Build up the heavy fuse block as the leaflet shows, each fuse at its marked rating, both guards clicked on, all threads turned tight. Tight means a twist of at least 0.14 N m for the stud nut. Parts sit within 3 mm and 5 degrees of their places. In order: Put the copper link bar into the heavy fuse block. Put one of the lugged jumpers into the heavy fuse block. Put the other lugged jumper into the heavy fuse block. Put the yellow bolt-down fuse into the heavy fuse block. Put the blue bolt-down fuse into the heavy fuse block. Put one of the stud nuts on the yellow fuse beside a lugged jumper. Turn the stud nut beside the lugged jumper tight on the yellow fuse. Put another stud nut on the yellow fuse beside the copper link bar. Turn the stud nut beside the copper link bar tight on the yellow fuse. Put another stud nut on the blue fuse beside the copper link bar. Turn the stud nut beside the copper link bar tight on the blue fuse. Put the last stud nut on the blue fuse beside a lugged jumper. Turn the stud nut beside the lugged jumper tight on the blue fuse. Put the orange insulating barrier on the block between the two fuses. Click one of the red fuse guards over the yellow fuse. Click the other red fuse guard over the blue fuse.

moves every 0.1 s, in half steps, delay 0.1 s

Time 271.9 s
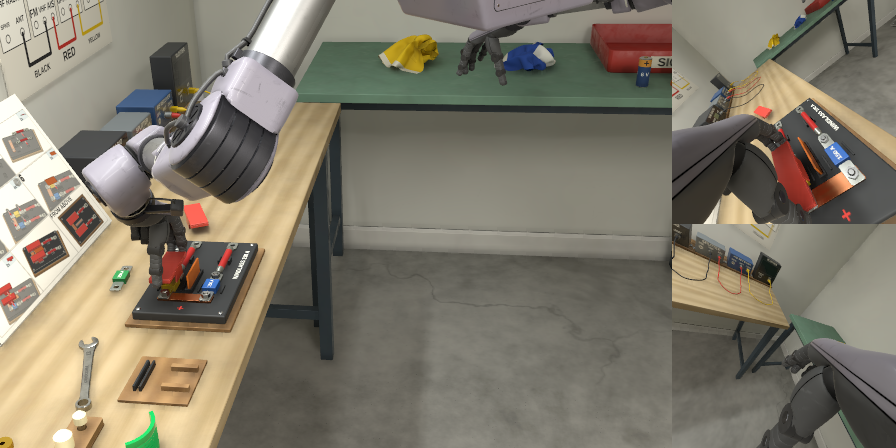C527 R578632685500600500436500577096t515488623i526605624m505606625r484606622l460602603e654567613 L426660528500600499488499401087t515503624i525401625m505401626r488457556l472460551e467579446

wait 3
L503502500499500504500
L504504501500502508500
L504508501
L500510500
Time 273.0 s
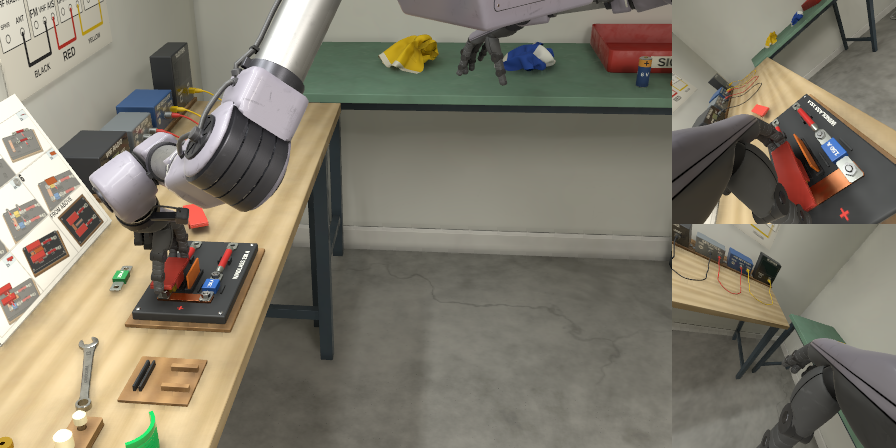C527 R578632685500600500436500577096t515488623i526605624m505606625r484606622l460602603e654567613 L426663528497600499487499401088t515503624i525401625m505401626r488457556l472460551e470582447

L497506500
L497504500
L497504500
hold
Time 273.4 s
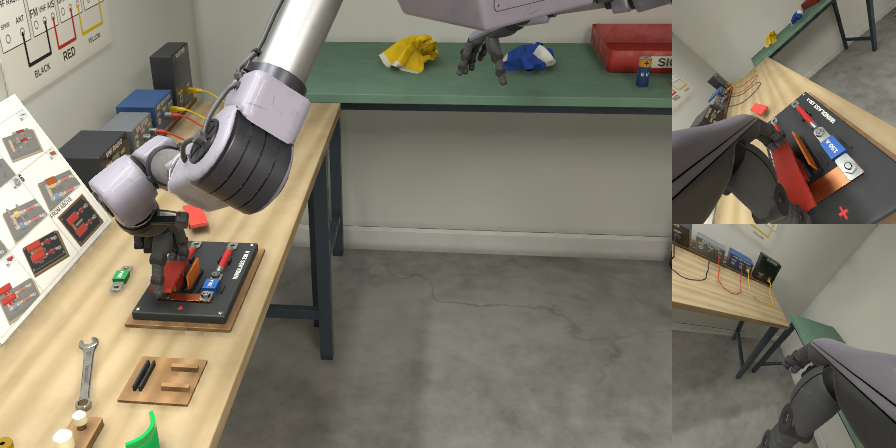C527 R578632685500600500436500577096t515488623i526605624m505606625r484606622l460602603e654567613 L426664528497600499487499401088t515503624i525401625m505401626r488457556l472460551e471583448

L497500500
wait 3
L500500500t501471501i499515503m500514500r500501502l500501501
L501502499t502449494i498527502m500525498
Lt504433484i497537500m500534495
L500504500t505433483i497537499r500500499
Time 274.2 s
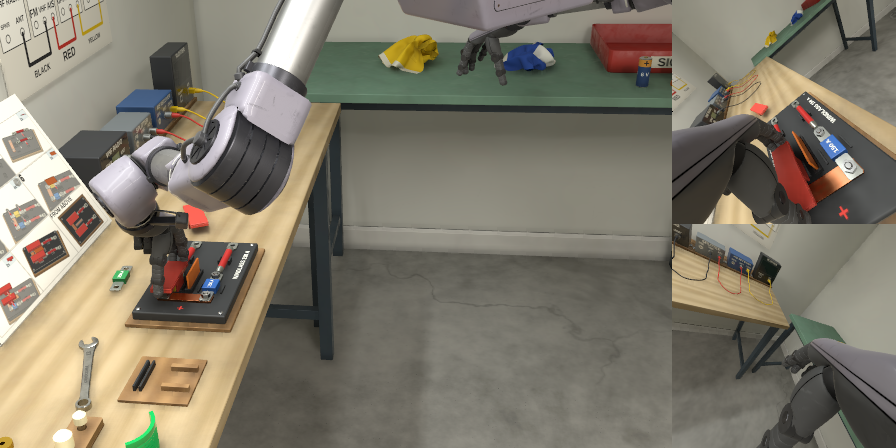C527 R578632685500600500436500577096t515488623i526605624m505606625r484606622l460602603e654567613 L426664528497600499487499401086t514502624i525401626m505401626r488458557l472460552e471583449

L500506500i497537499m500534495r500499499l500499499
L499510501i497537499
L500514500t507433483i497537499r500499499
L500518500
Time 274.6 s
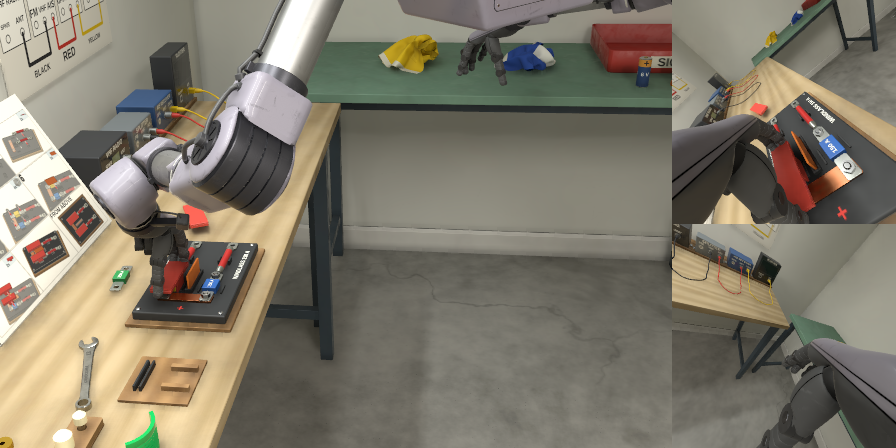C527 R578632685500600500436500577096t515488623i526605624m505606625r484606622l460602603e654567613 L426665528497600500487499401085t513502624i525402626m505402625r488457556l472460551e471584449

L500520500
L499522499t507432482i497535499
L499522499
L499522499
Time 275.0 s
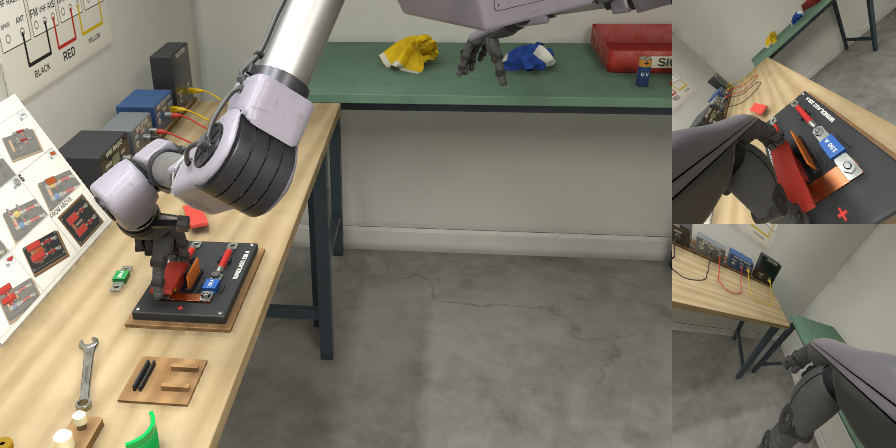C527 R578632685500600500436500577096t515488623i526605624m505606625r484606622l460602603e654567613 L426666528497600500487500401085t513503624i525403626m505403625r488457556l472460551e472585449

L500522497
hold
hold
L499510499
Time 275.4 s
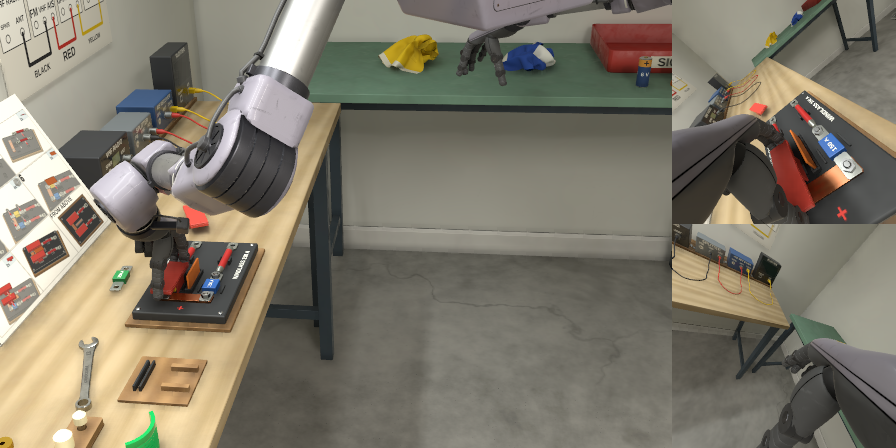C527 R578632685500600500436500577096t515488623i526605624m505606625r484606622l460602603e654567613 L426666528497600501487500401085t513503624i525403626m505403625r488457556l472460551e472585449

L499502499
L499500499
L499498499
hold
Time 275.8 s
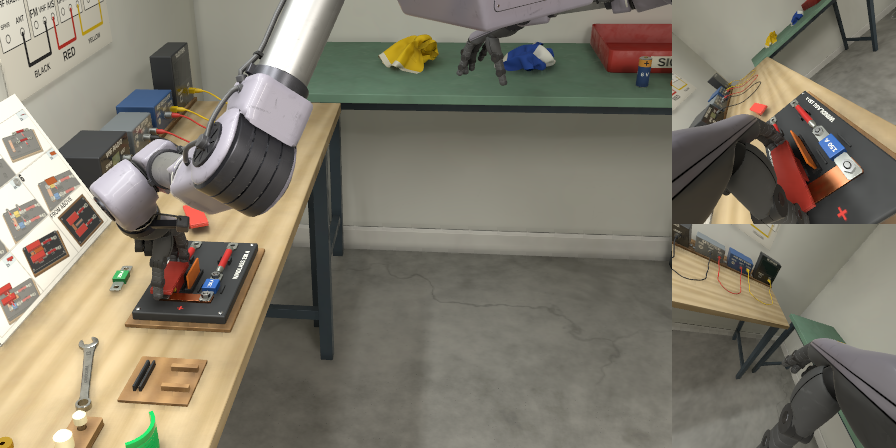C527 R578632685500600500436500577096t515488623i526605624m505606625r484606622l460602603e654567613 L426665528497600500487500401085t513502624i525403626m505402625r488457556l472460551e471584449

hold
L500496500
hold
L499496499
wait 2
Lt505446492i498527501m500526498
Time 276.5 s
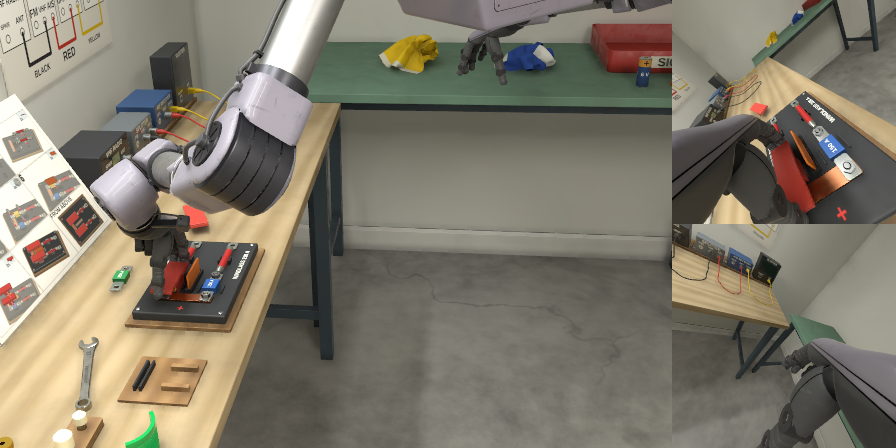C527 R578632685500600500436500577096t515488623i526605624m505606625r484606622l460602603e654566613 L426665528497600500488500401085t512502624i525403626m505402625r488457556l472460551e471584449

L499494499t501481501i499509501m500509500
Lt500501500i500499500m500500501
Lm500499500
L499490501t500501500
L500488500t500500501i500500501
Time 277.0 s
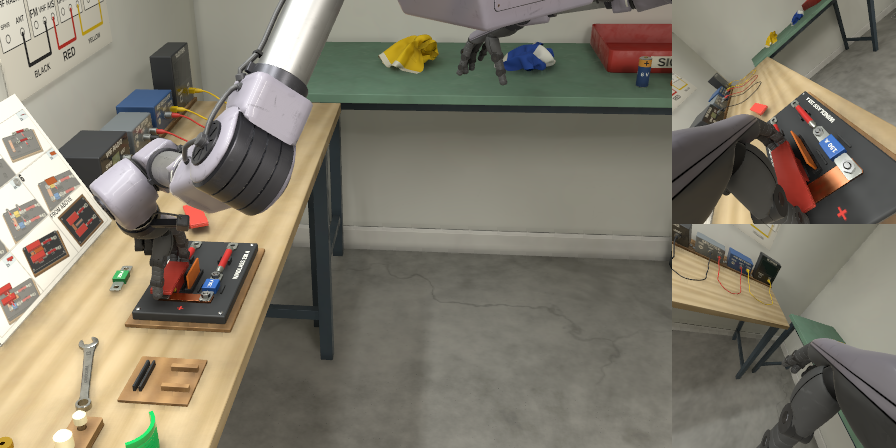C527 R578632685500600500436500577096t515488623i526605624m505606625r484606622l460602603e654566613 L426665528497600500487499401089t512504624i525400625m505400626r488457556l472460551e471584449

L500480500t500502501i500498501m500498500
L500474500t501506499i501495499m500494500r500501503l500501502
L500480500t502506499m500494500r500503506l501502505
Lt502504499r500503506l501503506
